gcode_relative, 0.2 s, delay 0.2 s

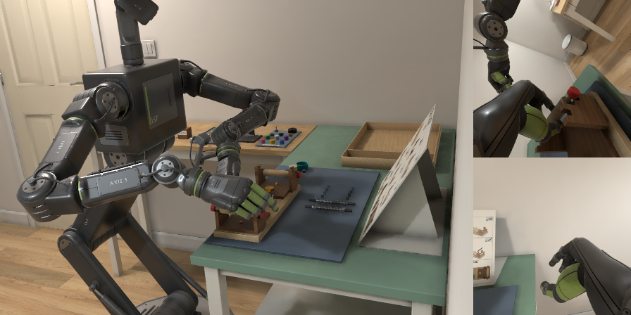R 562 -341 175, 55 46 -70, 82 -44 36, 19, tips 15 23 124, 16 71 126, 7 44 74, -10 40 66, -22 39 59. L 416 -188 87, 47 -15 -87, 0 98 -17, 9, tips 16 -30 124, 16 -62 125, 7 -45 62, -10 -43 56, -22 -42 51. Base. Camera 927 -1214 608, -41 85 -31, 91 41 -9

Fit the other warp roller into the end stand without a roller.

T1 G91 G1 X0.0 Y0.0 Z0.0 A0.0 B0.0 C0.0 S18.9
T2 G91 G1 X0.6 Y-0.1 Z-5.0 A0.0 B0.0 C0.0 S0.0
